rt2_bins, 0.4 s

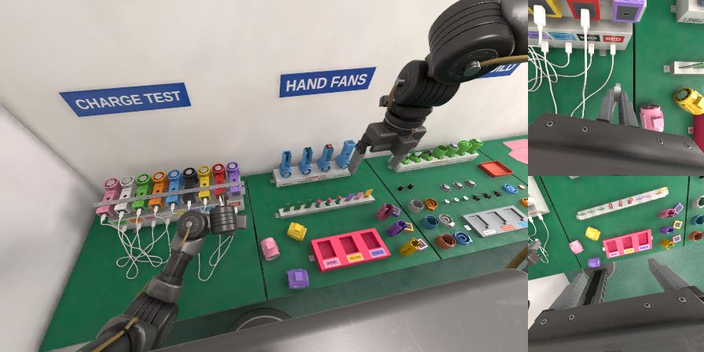R 415 -357 479, 0 0 -100, 1 -100 0, 110. L 488 36 157, 41 -9 -91, -20 -98 0, 10. Base. Camera 126 -14 838, 64 -12 -76, -18 -98 0

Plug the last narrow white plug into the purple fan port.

0 128 128 128 128 128 128 0 189 117 135 128 127 163 254 128 128 128
